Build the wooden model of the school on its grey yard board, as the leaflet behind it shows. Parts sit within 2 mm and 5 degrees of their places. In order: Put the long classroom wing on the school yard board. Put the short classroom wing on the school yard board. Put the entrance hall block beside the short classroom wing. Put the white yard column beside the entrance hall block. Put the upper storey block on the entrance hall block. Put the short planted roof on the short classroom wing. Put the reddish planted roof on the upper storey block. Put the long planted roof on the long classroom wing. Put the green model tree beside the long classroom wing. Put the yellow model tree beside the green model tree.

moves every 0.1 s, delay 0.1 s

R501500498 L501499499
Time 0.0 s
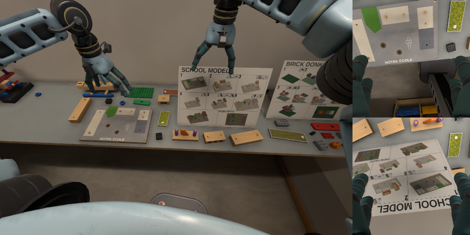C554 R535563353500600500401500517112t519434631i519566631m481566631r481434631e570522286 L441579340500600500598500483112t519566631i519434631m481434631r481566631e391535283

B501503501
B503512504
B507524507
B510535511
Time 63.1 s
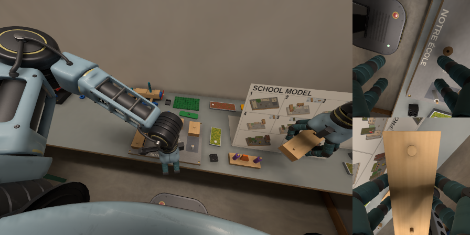C554 R603599297501600500555500417047t519469630i519532631m481532631r481469631e630548226 L496620288500600500486500599069t519542631i519457631m481457631r481543631e430534309

R419499523500474501500e490479561
R420500523500474501500
R420500522500474501500
R419500522500474501500
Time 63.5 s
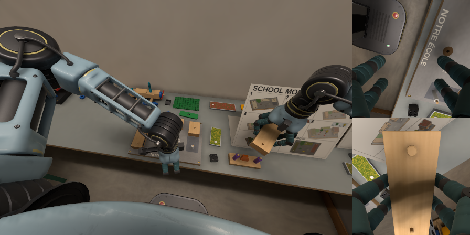C554 R578599305501600500577499436047t519469630i519532631m481532631r481469631e626541246 L496620287500600500486500599069t519542631i519457631m481457631r481543631e430534309

R419499522500475501500e464487567
R419499523500476501500e457488565
R419500523500477501500e451490561
R419501523500478501500e445494557
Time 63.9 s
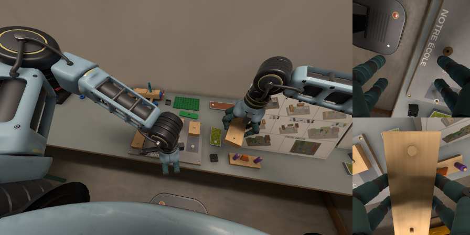C554 R552599313501600500592499460047t519469630i519532631m481532631r481469631e613537267 L496620287500600500486500599069t519542631i519457631m481457631r481543631e430534309

R421504522500479502500e442499551
R428518519501482501500
R440536516501486501500
R460553510501491501500
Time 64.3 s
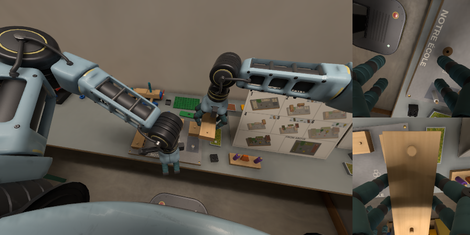C554 R529604320501600499598499480047t519469630i519532631m481532631r481469631e595538283 L497620287500600500486500599069t519542631i519457631m481457631r481543631e431534309

R479562505
R492554501
R498541499501499501500
R500523498
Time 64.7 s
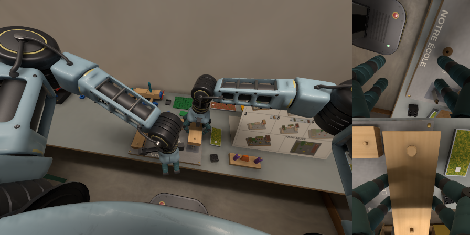C554 R524622321501600499599499484047t519469630i519532631m481532631r481469631e588547287 L496620287500600500486500599069t519542631i519457631m481457631r481543631e430534309

R500511498
hold
hold
hold
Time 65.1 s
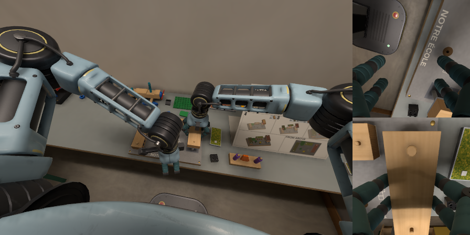C554 R524625321500600500599500485047t519469630i519532631m481532631r481469631e589548287 L496620287501600500486500599069t519542631i519457631m481457631r481543631e430534309

R500499499
hold
hold
hold
R501499499
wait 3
R500502500
R500504500500499500500
